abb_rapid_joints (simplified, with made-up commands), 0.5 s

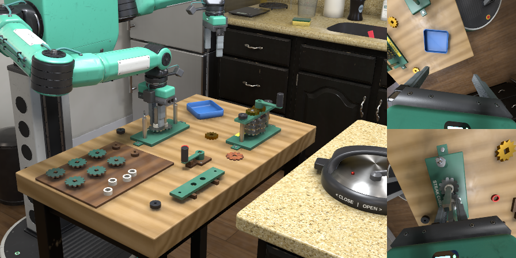R joints 85 22 -96 112 -97 84 0, 467 -13 47, 1 1 -100, 100 1 1, 21. L joints 107 72 -93 127 -79 96 -69, 436 329 203, 1 -1 -100, -82 58 -2, 110. Torso joints 625. Base. Camera 1488 -1197 699, -55 74 -40, 80 60 1
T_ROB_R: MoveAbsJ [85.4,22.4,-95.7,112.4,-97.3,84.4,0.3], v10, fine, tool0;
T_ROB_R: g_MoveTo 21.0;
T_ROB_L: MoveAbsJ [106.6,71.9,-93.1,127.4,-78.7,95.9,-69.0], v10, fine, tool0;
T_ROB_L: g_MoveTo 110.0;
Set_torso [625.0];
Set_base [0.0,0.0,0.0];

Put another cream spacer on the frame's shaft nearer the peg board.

T_ROB_R: MoveAbsJ [85.4,22.5,-95.7,112.6,-97.4,84.3,0.2], v10, fine, tool0;
T_ROB_R: g_MoveTo 31.0;
Set_base [0.1,-0.1,0.0];
